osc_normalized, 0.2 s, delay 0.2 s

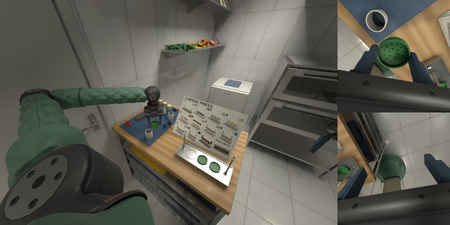R 670 -213 1200, 0 0 -100, 0 -100 0, 110. L 487 511 1066, 0 1 -100, 72 -69 0, 59. Base. Head 42 34. Camera 126 62 1542, 61 55 -57, 67 -74 0

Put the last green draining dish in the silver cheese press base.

[0.000, 0.000, 0.000, 0.000, 0.000, 0.000, -1.00, 0.056, -0.266, 0.090, 0.000, 0.000, 0.000, -0.01, 0.000, 0.000, 0.000, 0.000, 0.000]
